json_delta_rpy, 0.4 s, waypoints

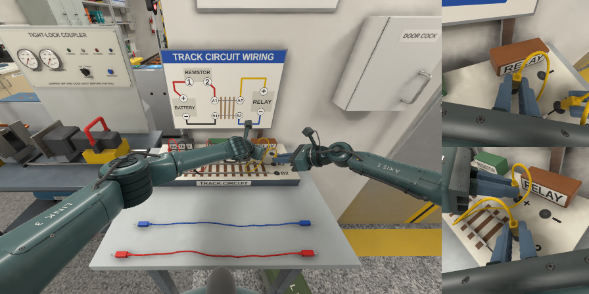R 608 -216 895, 54 64 -54, 77 -64 1, 12. L 671 -145 895, 70 -47 -54, -57 -82 -2, 12. Base. Head 0 37. Camera 116 0 1321, 80 0 -60, 0 -100 0

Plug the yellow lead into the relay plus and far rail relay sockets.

{"right": {"position": {"x": 0.4, "y": -0.4, "z": -11.2}, "grip": 0.00}, "left": {"position": {"x": 0.0, "y": 0.4, "z": -11.3}, "grip": 0.00}}
